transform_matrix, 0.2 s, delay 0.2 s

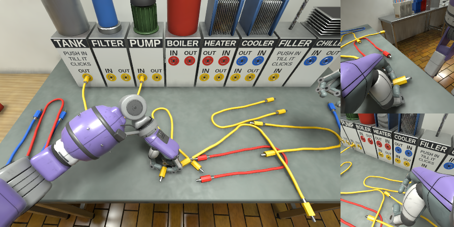R 420 -403 192, -26 42 -87, 96 17 -21, 16, tips 17 25 106, 17 69 108, 7 44 74, -10 41 66. L 310 22 -2, -39 9 -91, 23 97 0, 3, tips 18 -35 103, 18 -63 104, 7 -43 71, -10 -40 63. Base. Head 0 52. Camera 143 0 501, 62 0 -79, 0 -100 0
right matrix: -0.065 0.963 -0.261 0.420 0.893 0.172 0.416 -0.403 0.445 -0.206 -0.871 0.192; gripper: 0.016; thumb: 0.017 0.025 0.106; index: 0.017 0.069 0.108; middle: 0.007 0.044 0.074; ring: -0.010 0.041 0.066
left matrix: -0.891 0.226 -0.394 0.310 0.206 0.974 0.093 0.022 0.405 0.002 -0.914 -0.002; gripper: 0.003; thumb: 0.018 -0.035 0.103; index: 0.018 -0.063 0.104; middle: 0.007 -0.043 0.071; ring: -0.010 -0.040 0.063
base: 0.000 0.000 0.000
head: 0.000 0.906

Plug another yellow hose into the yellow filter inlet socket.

right matrix: -0.065 0.963 -0.260 0.420 0.893 0.172 0.415 -0.403 0.445 -0.206 -0.872 0.192; thumb: 0.016 0.025 0.106; index: 0.016 0.070 0.107
left matrix: -0.837 0.226 -0.499 0.335 0.194 0.974 0.115 0.018 0.512 -0.001 -0.859 0.029; gripper: 0.021; thumb: 0.017 -0.021 0.107; index: 0.016 -0.071 0.109; middle: 0.007 -0.043 0.074; ring: -0.010 -0.040 0.067
head: 0.002 0.906
